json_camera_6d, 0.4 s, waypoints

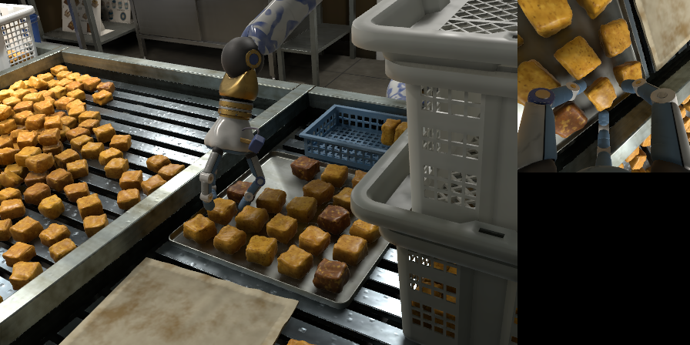R -65 50 1006, -15 98 12, -99 -15 -3, 59, tips 0 -38 146, 32 19 146, -32 19 146. Base. Camera 590, -10 -85 -51
{"arm": {"position": [-0.065, 0.050, 1.006], "rotation": [0.013, 0.123, -0.992, -0.989, -0.146, -0.031], "gripper": 0.059, "thumb": [0.000, -0.038, 0.146], "index": [0.032, 0.019, 0.146], "middle": [-0.032, 0.019, 0.146]}, "base": [0.000, 0.000, 0.000]}

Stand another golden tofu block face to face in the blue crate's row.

{"arm": {"position": [-0.066, 0.056, 1.005], "rotation": [0.014, 0.122, -0.992, -0.989, -0.147, -0.032], "gripper": 0.057, "thumb": [0.000, -0.035, 0.146], "index": [0.030, 0.018, 0.146], "middle": [-0.030, 0.018, 0.146]}, "base": [0.000, 0.000, 0.000]}
